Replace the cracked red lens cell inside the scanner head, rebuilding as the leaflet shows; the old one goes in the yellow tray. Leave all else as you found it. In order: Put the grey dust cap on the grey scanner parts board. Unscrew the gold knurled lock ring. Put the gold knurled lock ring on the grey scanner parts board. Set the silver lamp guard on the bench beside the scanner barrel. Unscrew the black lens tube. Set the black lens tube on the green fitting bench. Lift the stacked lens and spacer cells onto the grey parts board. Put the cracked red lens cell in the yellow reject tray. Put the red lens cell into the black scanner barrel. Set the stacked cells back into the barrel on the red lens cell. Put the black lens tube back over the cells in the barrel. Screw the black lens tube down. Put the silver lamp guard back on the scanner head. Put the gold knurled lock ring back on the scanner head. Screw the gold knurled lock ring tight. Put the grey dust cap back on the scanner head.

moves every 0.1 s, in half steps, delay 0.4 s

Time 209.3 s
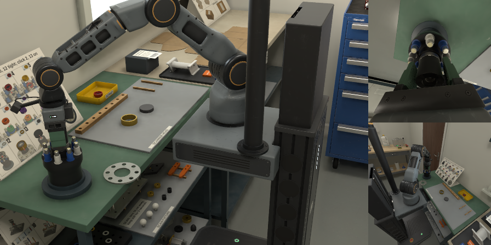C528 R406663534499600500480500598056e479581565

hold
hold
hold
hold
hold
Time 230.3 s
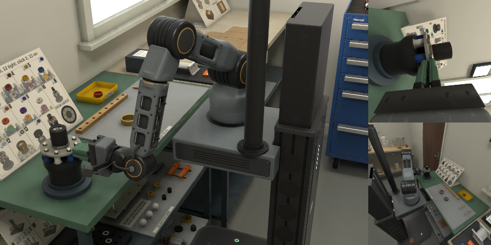C528 R419668529408498540502400499005e488593537

hold
R519500492
R542500484500504498500
R571500486496520491500
R591502497494538481540
R590500522491548475540
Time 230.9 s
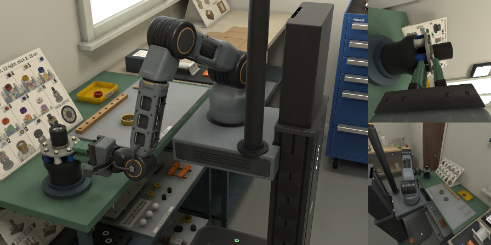C528 R419669529408498540501400499018e488593537

R579500550488552472540
R562500580482554471540
R551498598478560470540
R539498607472562471533
R527500607466564474500
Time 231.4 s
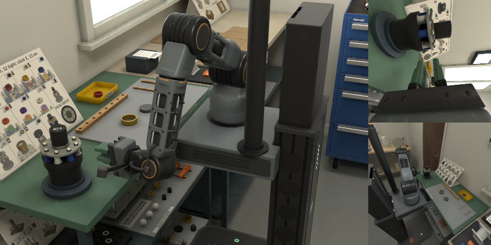C528 R438669528421511560489401504023e498589533

R520502606461564479500
R516504603458564482500
R509504602455562488500
R505506599454560495500
R500506596453558501500
